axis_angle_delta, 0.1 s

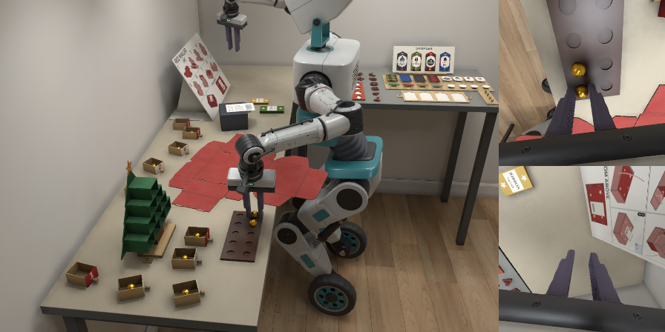R 526 -305 1016, 7 -27 -96, 98 -16 12, 26. L 122 647 822, 5 -25 -97, 98 19 0, 24. Base. Camera -248 1725 1649, 29 -81 -50, -95 -32 -3

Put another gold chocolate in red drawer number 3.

left rotation: 0.36 -0.92 0.18 0.1; gripper: 2.1
base: 0.0 0.0 0.0
